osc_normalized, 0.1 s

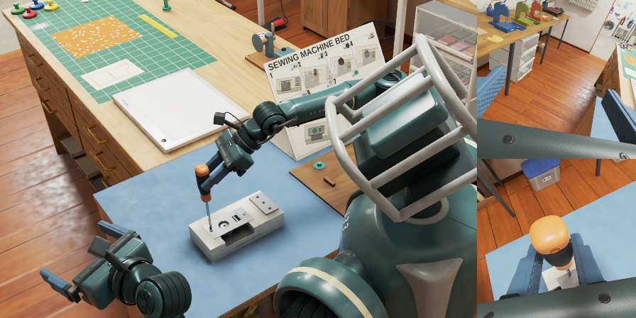R 544 7 213, 40 68 -62, 86 -51 0, 33. L 398 415 404, 99 5 -17, 6 -100 7, 110. Base. Camera -286 704 1082, 57 -56 -60, -74 -67 -8

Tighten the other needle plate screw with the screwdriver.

[-0.004, -0.054, 0.038, -0.004, 0.009, 0.101, 1.00, 0.000, 0.000, 0.000, 0.000, 0.000, 0.000, -1.00, 0.000, 0.000, 0.000]
